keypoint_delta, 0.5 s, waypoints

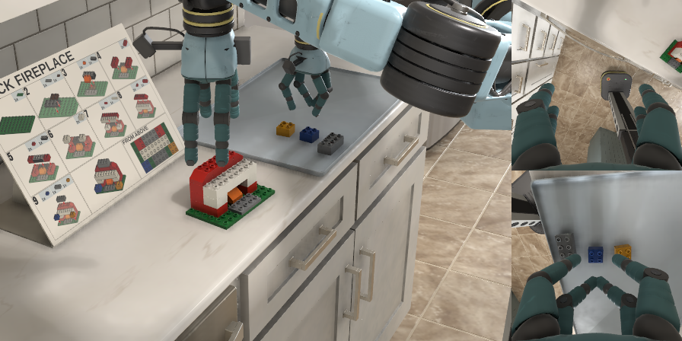R 103 723 1604, 1 100 1, -83 0 55, 41, tips 19 -29 131, 19 29 131, -19 4 130, -19 -5 130. L -59 452 924, 0 100 0, 8 0 100, 112, tips 19 66 131, 19 -66 131, -19 -66 131, -19 66 131. Base. Camera 1726, -1 48 88, 100 1 0

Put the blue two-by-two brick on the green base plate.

R514537518504501497496501502t500500500i500500500m500465473r500536473 L499500500 B500500500
